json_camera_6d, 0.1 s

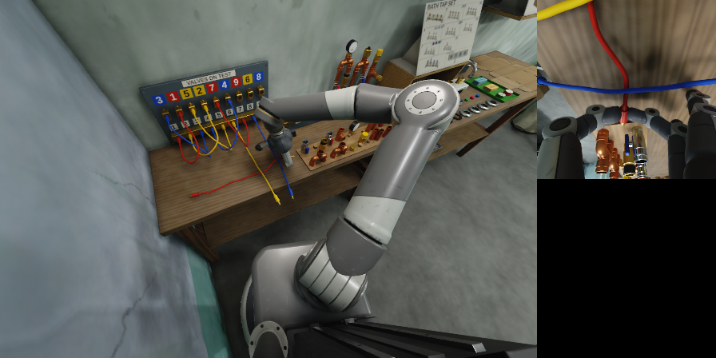R 82 -100 862, 28 43 86, -25 -83 50, 7, tips 0 -20 157, 30 104 173, 0 11 160, -30 93 177. Base. Camera 691, 0 -56 -83
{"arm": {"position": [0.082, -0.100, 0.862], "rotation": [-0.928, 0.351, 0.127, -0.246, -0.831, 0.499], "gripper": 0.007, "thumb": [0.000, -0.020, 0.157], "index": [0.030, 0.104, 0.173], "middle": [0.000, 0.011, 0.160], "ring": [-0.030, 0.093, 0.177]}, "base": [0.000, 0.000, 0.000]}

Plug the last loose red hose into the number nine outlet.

{"arm": {"position": [0.083, -0.099, 0.862], "rotation": [-0.928, 0.351, 0.128, -0.245, -0.831, 0.500], "gripper": 0.000, "thumb": [0.000, -0.014, 0.154], "index": [0.030, 0.102, 0.174], "middle": [0.000, 0.002, 0.155], "ring": [-0.030, 0.094, 0.176]}, "base": [0.000, 0.000, 0.000]}
